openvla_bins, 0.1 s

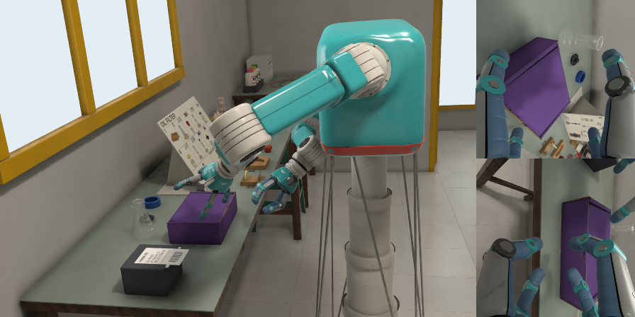R 68 133 1523, -69 72 0, -56 -53 63, 45, tips 0 -29 123, 29 0 123, 0 29 123, -29 0 123. L -99 96 1443, -52 53 67, -85 -27 -45, 126, tips 0 73 123, 73 0 123, 0 -73 123, -73 0 123. Base. Camera 685, -8 -95 -31

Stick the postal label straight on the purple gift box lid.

128 128 128 128 128 128 91 128 128 128 128 128 128 128 128 128 128 128 128 128 128 126 126 129 129 255 128 128 128 128 128 128 128 128 128 128 128 128 128 128 128
